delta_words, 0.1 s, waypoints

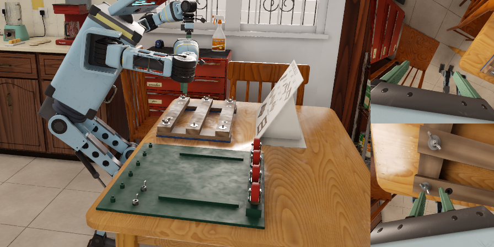R 1 478 1864, 0 100 0, 26 0 -97, 34. L 24 319 2285, 1 100 0, 4 0 -100, 110. Base. Camera 1338, 1 33 94, 100 -2 0

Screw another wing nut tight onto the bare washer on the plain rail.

R down 1 L down 1 near 1 tipaway 0 B501479508
